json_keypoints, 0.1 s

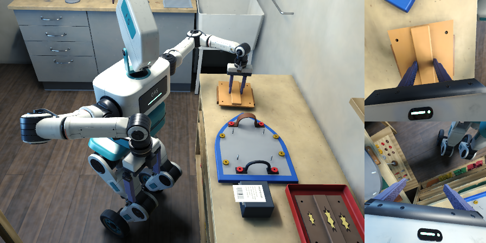R 360 -359 1005, 0 0 -100, 0 100 0, 128. L 330 523 844, 0 0 -100, -89 -46 0, 53. Base. Camera 770 -826 1829, -38 65 -66, 85 52 2
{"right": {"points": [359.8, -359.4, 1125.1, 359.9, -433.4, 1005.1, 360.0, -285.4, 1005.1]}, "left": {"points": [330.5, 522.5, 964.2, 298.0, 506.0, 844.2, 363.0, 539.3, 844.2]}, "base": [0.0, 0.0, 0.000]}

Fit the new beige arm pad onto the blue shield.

{"left": {"points": [330.4, 522.5, 970.8, 302.4, 508.2, 850.8, 358.6, 537.1, 850.8]}}
